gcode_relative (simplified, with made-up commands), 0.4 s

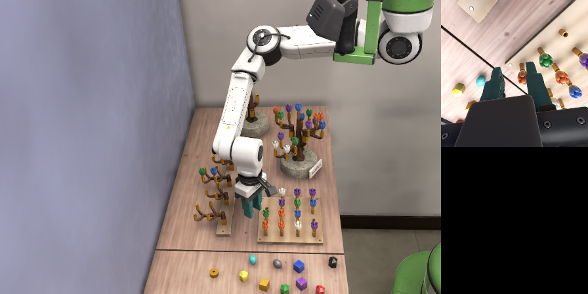R 661 332 112, 0 0 -100, -30 -96 0, 32. Base. Camera 246 1300 1149, 37 -71 -60, -92 -39 -10

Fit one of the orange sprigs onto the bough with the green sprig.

G91 G1 X-32.4 Y1.9 Z-9.5 A0.0 B-0.2 C-4.8 S31.8
